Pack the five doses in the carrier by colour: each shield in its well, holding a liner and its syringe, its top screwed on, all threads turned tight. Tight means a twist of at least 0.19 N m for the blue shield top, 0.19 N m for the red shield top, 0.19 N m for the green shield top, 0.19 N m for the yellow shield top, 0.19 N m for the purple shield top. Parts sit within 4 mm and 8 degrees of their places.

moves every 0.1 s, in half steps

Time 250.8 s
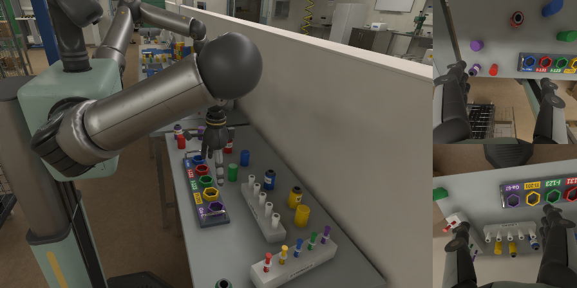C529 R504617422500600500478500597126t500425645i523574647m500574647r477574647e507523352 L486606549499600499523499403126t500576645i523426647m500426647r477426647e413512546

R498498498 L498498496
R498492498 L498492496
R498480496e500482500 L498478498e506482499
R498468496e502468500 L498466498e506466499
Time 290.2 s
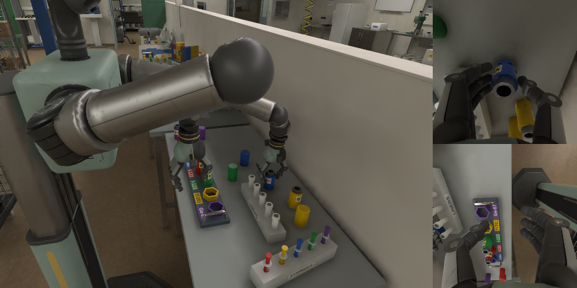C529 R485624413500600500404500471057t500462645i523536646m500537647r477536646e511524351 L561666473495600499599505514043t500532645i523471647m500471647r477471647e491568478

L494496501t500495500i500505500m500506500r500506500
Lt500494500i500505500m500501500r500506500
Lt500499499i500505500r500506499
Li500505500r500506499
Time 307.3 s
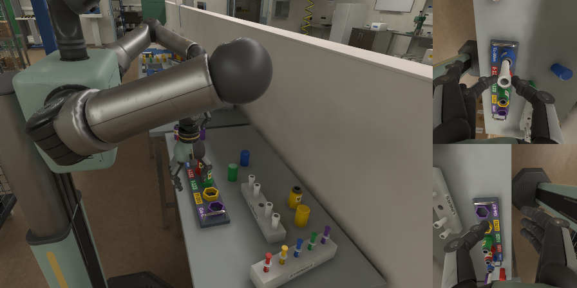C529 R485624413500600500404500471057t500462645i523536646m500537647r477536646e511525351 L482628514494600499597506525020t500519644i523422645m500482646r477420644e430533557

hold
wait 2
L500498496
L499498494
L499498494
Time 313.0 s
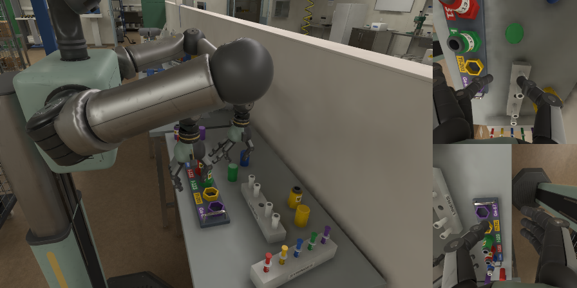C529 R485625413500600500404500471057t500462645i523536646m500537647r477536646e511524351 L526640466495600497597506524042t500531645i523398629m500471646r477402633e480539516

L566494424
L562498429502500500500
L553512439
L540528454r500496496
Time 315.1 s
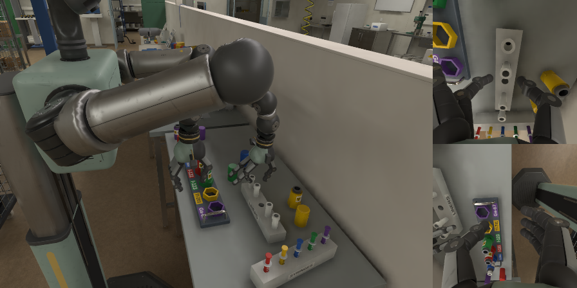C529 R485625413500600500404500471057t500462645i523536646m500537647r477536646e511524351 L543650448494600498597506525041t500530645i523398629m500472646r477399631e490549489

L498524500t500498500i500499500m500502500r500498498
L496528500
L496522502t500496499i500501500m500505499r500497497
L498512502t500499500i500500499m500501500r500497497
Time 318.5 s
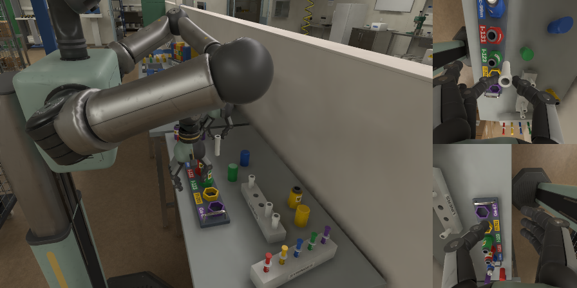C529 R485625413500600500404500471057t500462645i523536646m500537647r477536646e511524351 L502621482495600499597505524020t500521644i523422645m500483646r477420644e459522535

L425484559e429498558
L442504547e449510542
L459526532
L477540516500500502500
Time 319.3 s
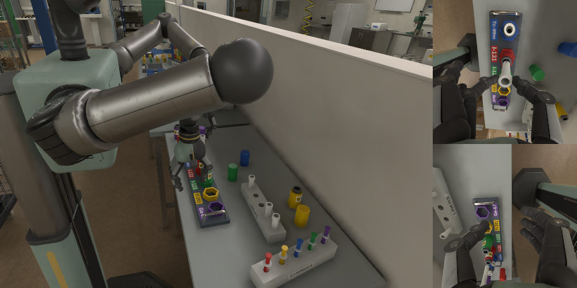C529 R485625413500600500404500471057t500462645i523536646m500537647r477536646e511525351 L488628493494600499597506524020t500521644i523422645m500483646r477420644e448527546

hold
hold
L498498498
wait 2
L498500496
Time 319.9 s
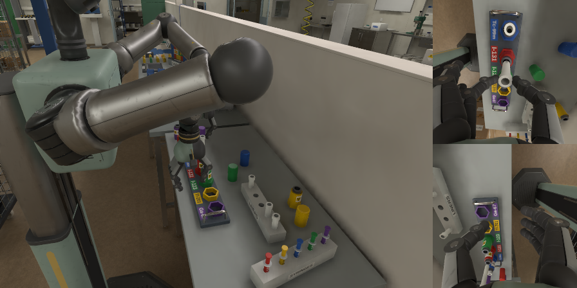C529 R485625413500600500404500471057t500462645i523536646m500537647r477536646e511525351 L488628493494600499597506524020t500521644i523422645m500483646r477420644e448527546

hold
L498498496
hold
hold
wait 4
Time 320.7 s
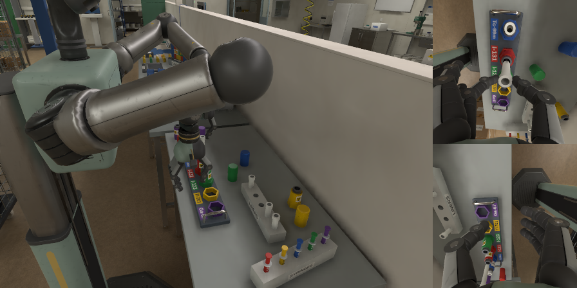C529 R485625413500600500404500471057t500462645i523536646m500537647r477536646e511525351 L488628493494600499597506524020t500521644i523422645m500483646r477420644e448527546

L496506500500500498500
L492514503498500496500
L492518503498500496500
L496518500
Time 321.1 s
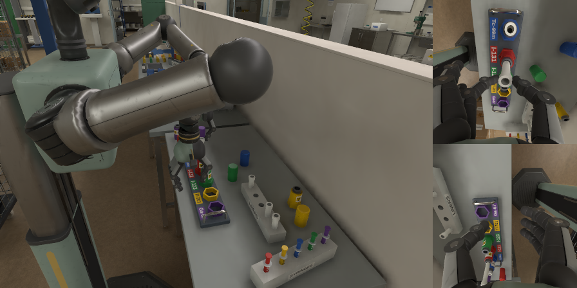C529 R485625413500600500404500471057t500462645i523536646m500537647r477536646e511525351 L488632494496600497597505524020t500521644i523422645m500483646r477420644e447529548

L498520498
L498526498
L500540498e516516497
L500552498
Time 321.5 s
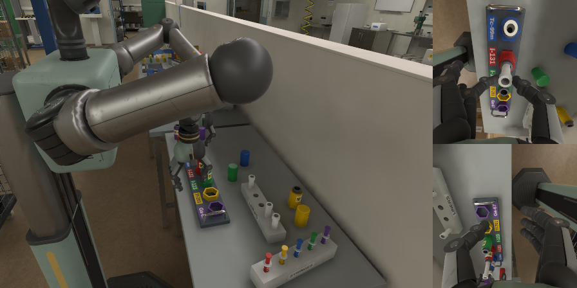C529 R485625413500600500404500471057t500462645i523536646m500537647r477536646e511525351 L488639494496600498597505524020t500521644i523422645m500483646r477420644e449533547

L498556498
L496552498e516540501
L498540500e510540503
L498526500e506532503
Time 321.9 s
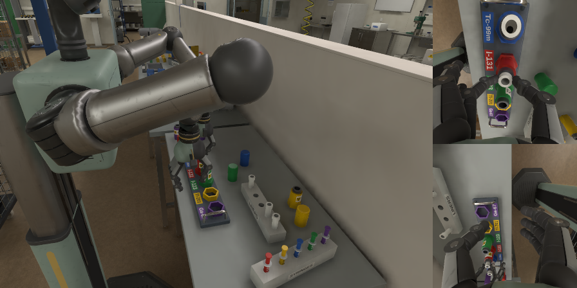C529 R485625413500600500404500471057t500462645i523536646m500537647r477536646e511525351 L488649494496600498597505524020t500521644i523422645m500483646r477420644e453540548

L498512498
hold
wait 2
Rr500500501
Rt500495502i500510502m500505501r500510502
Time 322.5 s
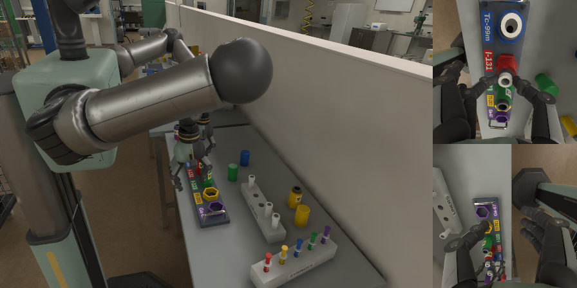C529 R485625413500600500404500471057t500462645i523536646m500537647r477537647e511525351 L488650494496600497597505524020t500521644i523422645m500483646r477420644e453542548

Rt500482504i500529501m500517503r500529501
Rt500473503i500546495m500529502r500545495
Rt500471499i500547487m500530498r500548487
Ri500533485m500521497r500537482
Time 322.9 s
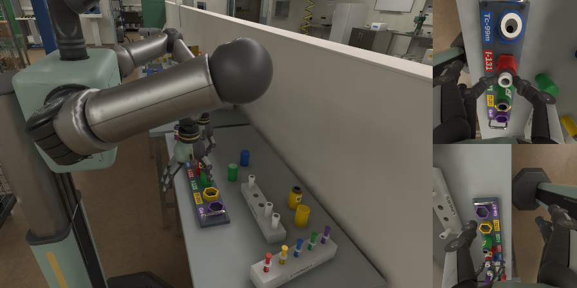C529 R485625413500600500404500471115t500435648i523586641m500567648r477588640e511525351 L488650494496600497597505524020t500521644i523422645m500483646r477420644e453542548

Ri500517489
Rt500492498i500510493r500508493
Rr500506495
R498496498t500501499i500505496m500498500r500506494 Lt500492498m500512496r500501500
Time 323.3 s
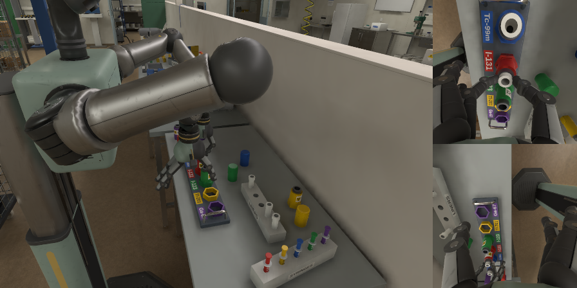C529 R485625413500600500404500471126t500425645i523600631m500574647r477598633e511524351 L488650494496600497597505524020t500521645i523422645m500483646r477420644e453542548

R500484498t500509500m500494500 L498502498t500497499m500504499
R506472498t500511500i500502498m500492500 Lt500501500m500499500r500499500
R522468496t500510499m500491499 Lr500499500
R542474496500500502500t500508499m500490499 Lt500501500
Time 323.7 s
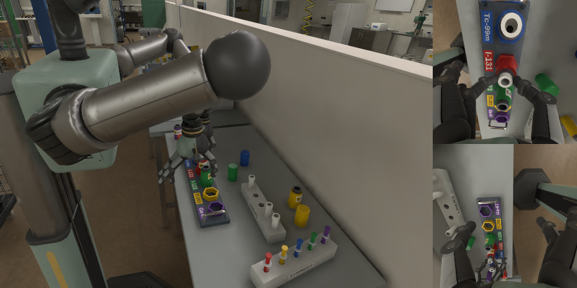C529 R489619413500600500404500471108t500438645i523602629m500563647r477598633e509522348 L488651493496600497597504524023t500522645i523422645m500481646r477420644e453542548

R566496494t500506500m500490500 L496488500t500501500m500499500
R586520491498502502500t500505500m500490500e498506482 L496474502t500503500m500497500
R595530490498502502500t500505500m500489500e497498492 L491456515t500508500i500492496m500492500r500493496
R602530491500502502500t500506499m500489500e502506498 L480444530502500498500t500506500i500486493r500488493
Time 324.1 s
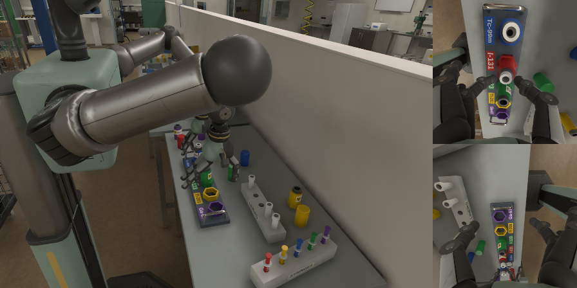C529 R508623411497600499404497472089t500444645i523602629m500550646r477598633e509523344 L487644496496600498597504524033t500527645i523418643m500477646r477416643e450540549

R600530492500502502500t500507499m500489500 L468446553t500503500i500486492r500483489
R600532492t500508500m500489500 L460454570502500498500i500487491r500486490
R600534494500502500500t500508500m500488500 L457460580i500489491
R602534493500502500500t500508500m500488500 L457462582502500498500i500491493r500494495
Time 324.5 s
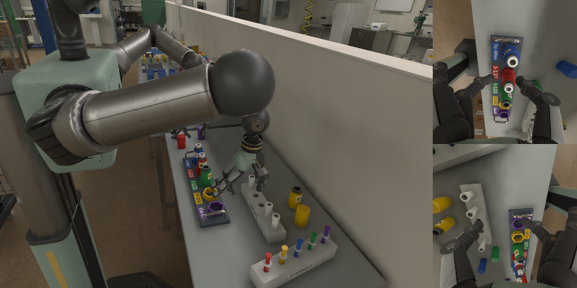C529 R530630409495600499404495474067t500452645i523602629m500537647r477598633e511528345 L479634512498600499597502524037t500529645i523402632m500473646r477401632e431538558

R602534491498502500500t500509500m500494500 L458466578502500498500
R598536492498502500500t500509500m500495500 L462468569502500498500
R582544493500502500500t500509500m500496500 L468470555r500499499e435510512
R560550493t500510500 L477476538502500500500e460498503
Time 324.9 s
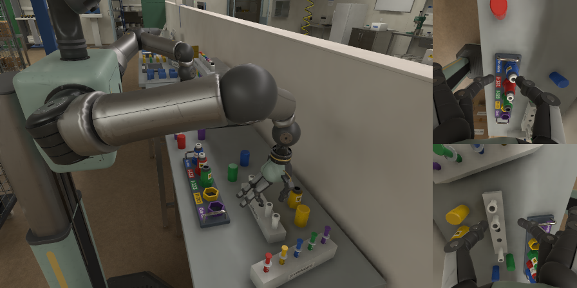C529 R550639408494600498403494475051t500462645i523602629m500530647r477598633e514535353 L471628526500600499597500524037t500529645i523398629m500473646r477398630e411543563

R534552493t500502499m500495499 L488482519e484490499
R514548495500502500500t500512498i500497503m500480495r500502498 L495488506e498490498
R502532500t500502500i500501500m500501500r500505496 Lr500498498e506490498
R498514500t500502500m500502501
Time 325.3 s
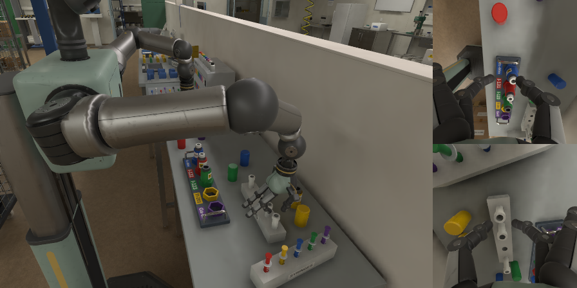C529 R553648408494600498403493476036t500469644i523603629m500522645r477599633e516541357 L471626528500600500597500524038t500529645i523398629m500473646r477399631e408542563

Rt500500501i500501499m500510502r500504496
Rm500505501r500503497
Rr500503497
Rt500501500i500502498 L498498496
R500500496t500502500i500502498m500498500r500503497
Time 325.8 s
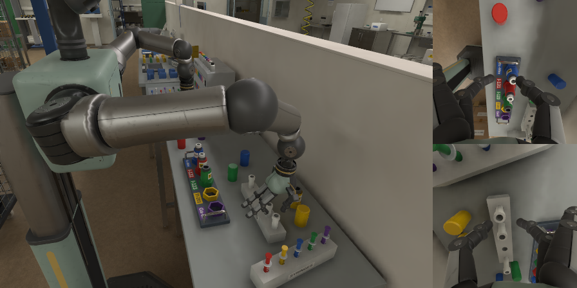C529 R553648408494600498403494476042t500469645i523601631m500529647r477600632e516541357 L470626528500600500597500524038t500529645i523398629m500473646r477399631e408542563

R504508498t500503499m500496499
R508516501t500511498i500499500m500484496r500500499
R508524503502498500500t500503500i500502498m500498500r500503497
R508526501t500502500m500498500
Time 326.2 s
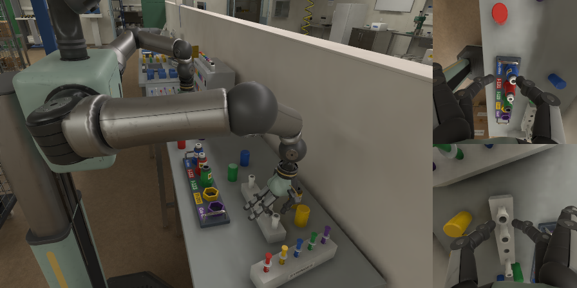C529 R555651408494600499403494475027t500475644i523598633m500519645r477597634e517544359 L470626528500600500597500524038t500529645i523398629m500473646r477399631e408542563

R504522498t500510497i500502498m500487496r500503497
R502510498t500500501i500504496m500502501r500507494
R498504498
Ri500506494m500507502r500504496
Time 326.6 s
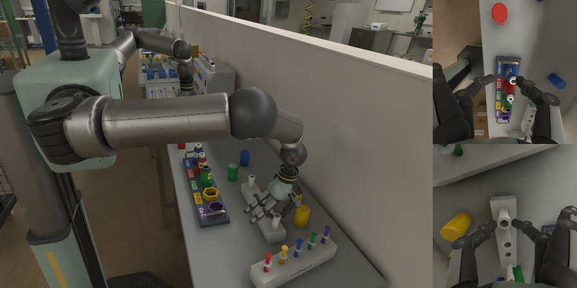C529 R556655408494600499403494475027t500476645i523598633m500521646r477601630e517546360 L470626528500600500597500524038t500529645i523398629m500473646r477399631e408542563

Rr500501499
Ri500504496m500501500
Rt500502500m500498500
R500498496t500506500m500495500
hold
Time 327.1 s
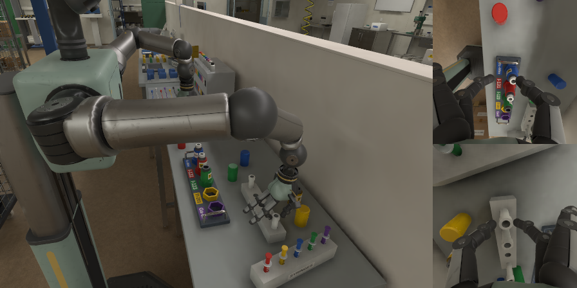C529 R556655408494600499403494475028t500476645i523598633m500522646r477602629e517546360 L470626528500600500597500524038t500529645i523398629m500473646r477399631e408542563

R500498496t500506500m500495500
Rt500503500m500495500
Rt500504498m500494498r500499501
Rt500507497i500501499m500488496r500496504
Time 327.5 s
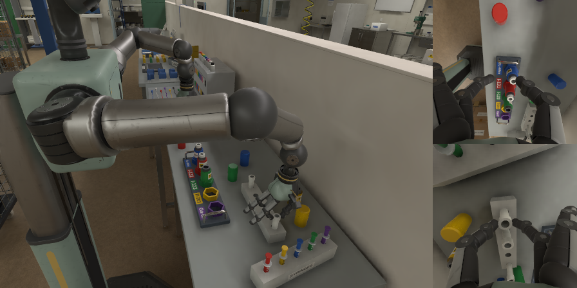C529 R556655408494600499403494475022t500480645i523598633m500519647r477602629e517546359 L470626528500600500597500524038t500529645i523398629m500473646r477399631e408542563

Rt500511495i500498502m500484493r500494505
R498496496i500495504r500493506
R498484496t500511496i500495504m500484494r500493506
R500470498i500495503r500495504
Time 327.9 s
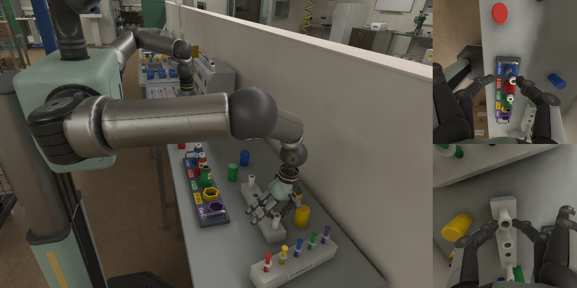C529 R556654408494600499403494475020t500481644i523593637m500518646r477594637e517545359 L471626528500600500597500524038t500529645i523398629m500473646r477399631e408542563

R498452498i500496503r500496503
R498436498
R496430500
R492428503
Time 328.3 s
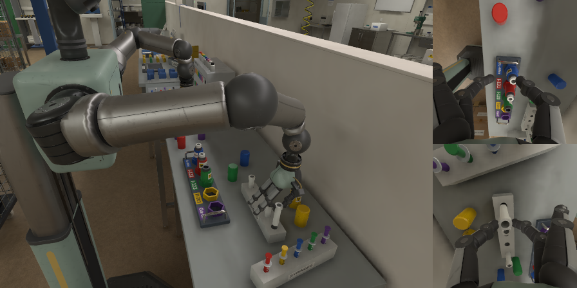C529 R556643408494600499403494475020t500481644i523589640m500518646r477590639e516538357 L470626528500600500597500524038t500529645i523398629m500473646r477399631e408542563

R483434511
R472438524r500499501
R454450544
R439460559
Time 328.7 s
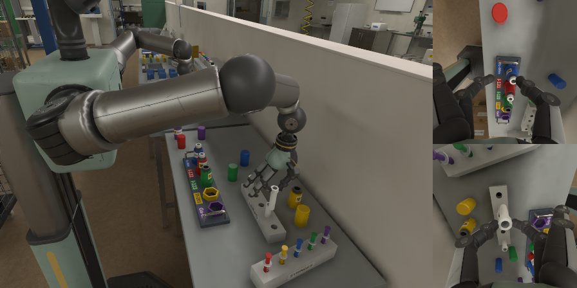C529 R550628414494600499403494475020t500481644i523589640m500518646r477589640e514531358 L470626528500600500597500524038t500529645i523398629m500473646r477399631e408542563

R431472568
R428480574e496486547
R426484574
R426482574500500500500
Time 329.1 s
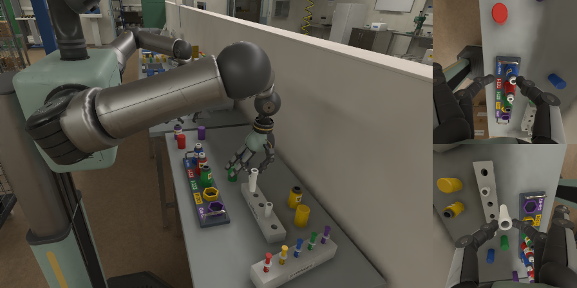C529 R535624431494600499403494475020t500481644i523589640m500518646r477589640e513528366 L470626528500600500597500524038t500529645i523398629m500473646r477399631e408542563

R426484572e485478561
R426484570e481474566
R426482572
R426484574
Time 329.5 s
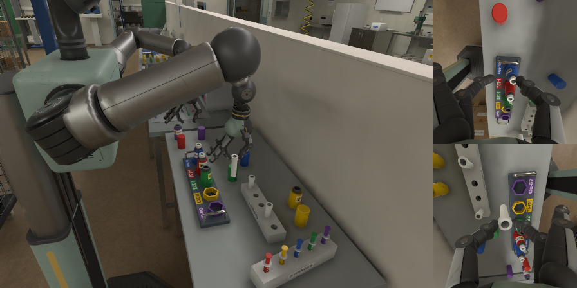C529 R520620447495600499403494475020t500481644i523589640m500518646r477589640e510524379 L470626528500600500597500524038t500529645i523398629m500473646r477399631e408542563

R428484574500500500500
R428484572
R428486570
R433492564
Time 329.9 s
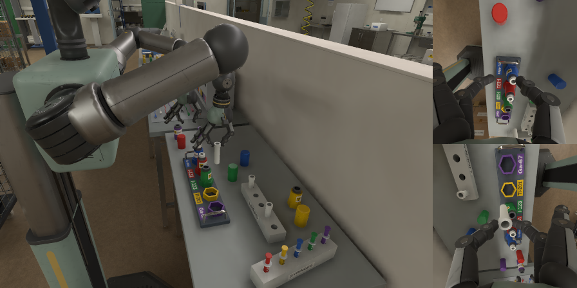C529 R504617464495600498403494475020t500481644i523589640m500518646r477589640e505524394 L471626528500600500597500524038t500529645i523398629m500473646r477399631e408542563

R448510549
R465530533
R481542516
R492542505
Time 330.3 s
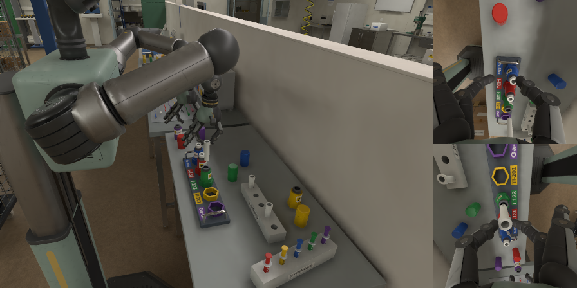C529 R496623472495600498403494475020t500481644i523589640m500518646r477589640e502528403 L470626528500600500597500524038t500529645i523398629m500473646r477399631e408541563

R498530498
R498514496
hold
hold
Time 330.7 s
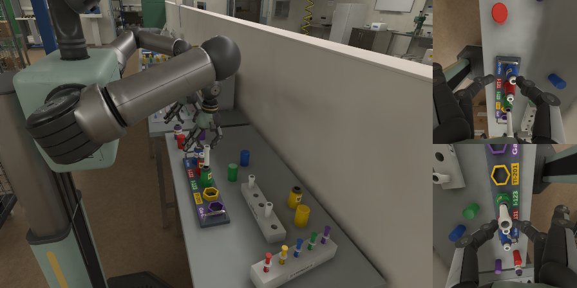C529 R496627473495600498403494475020t500481644i523589640m500518646r477589640e503531403 L470626528500600500597500524038t500529645i523398629m500473646r477399631e408541563

hold
hold
hold
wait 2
R498508498500500502500
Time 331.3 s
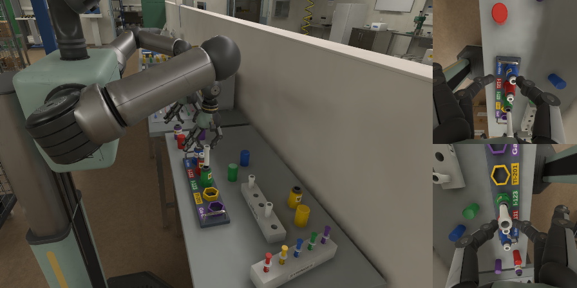C529 R496627473495600498403494475020t500481644i523589640m500518646r477589640e503531403 L470626528500600500597500524038t500529645i523398629m500473646r477399631e408541563

R496516500
R496518500
R498516498e497506508
R498520498
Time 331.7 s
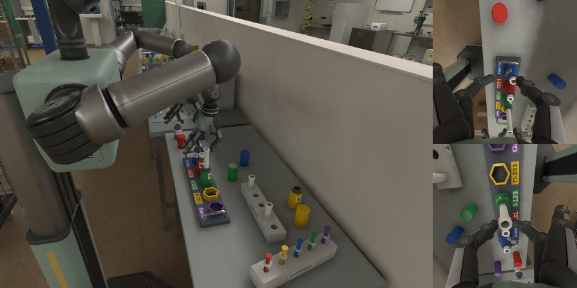C529 R496631473494600498403493475020t500481644i523589640m500518646r477589640e503533404 L470626528500600500597500524038t500529645i523398629m500473646r477399631e408542563

R498528496
R498540496
R498552498
R500554498
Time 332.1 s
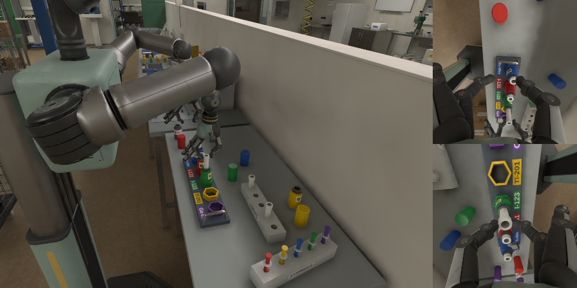C529 R496640473494600498403493475020t500481644i523589640m500518646r477589640e504538406 L470626528500600500597500524038t500529645i523398629m500473646r477399631e408542563

R498552498
R498538498
R498524498
R500512496
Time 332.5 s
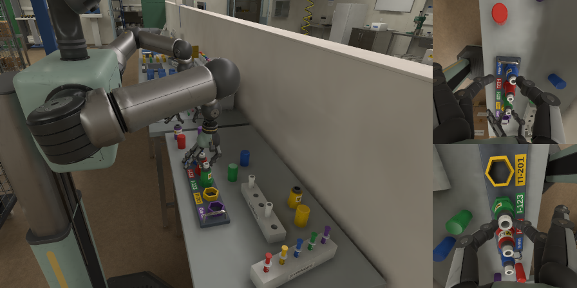C529 R496649473494600498403493475020t500481644i523589640m500518646r477589640e504544408 L470626528500600500597500524038t500529645i523398629m500473646r477399631e408542563

hold
hold
R500502496t500508498m500487496
Rt500503499m500496499
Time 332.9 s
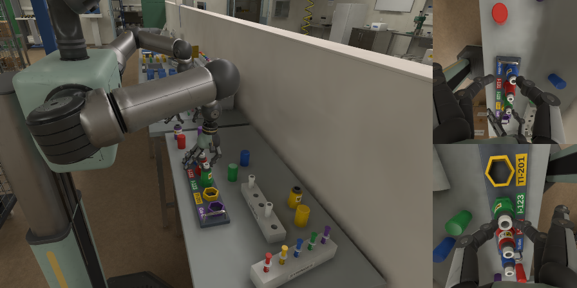C529 R496649473494600498403493475020t500481645i523589640m500518646r477589640e504544408 L470626528500600500597500524038t500529645i523398629m500473646r477399631e408542563

R498504496t500499500m500501500
R498500496t500501500m500501500
R498486496t500500499
R501472492500502500500t500499500
